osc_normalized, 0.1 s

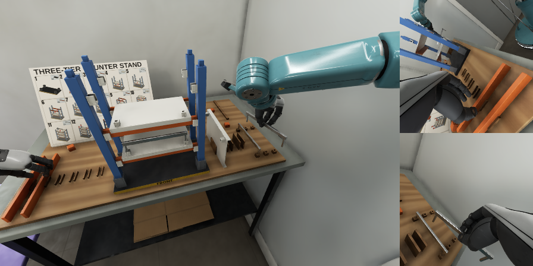R 551 -341 981, 13 -11 -98, 24 -96 14, 1, tips 18 41 122, 24 57 124, 5 57 123. L 628 361 880, 34 0 -94, 0 100 0, 25, tips 15 -27 124, 21 -67 125, 4 -67 125. Base. Head -16 38. Camera 191 -24 1280, 76 -22 -61, -27 -96 0

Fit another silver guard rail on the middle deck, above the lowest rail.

[-0.103, 0.114, 0.061, -0.013, 0.034, 0.128, 1.00, 0.000, 0.000, 0.000, 0.000, 0.000, 0.000, 0.000, 0.000, 0.000, 0.000, 0.000, 0.000, 0.000, 0.000, 0.000, 0.48, 0.000, 0.000, 0.000, 0.000, 0.000, 0.000, 0.000, 0.000, 0.000, 0.000, 0.000, 0.000, 0.000, 0.000]
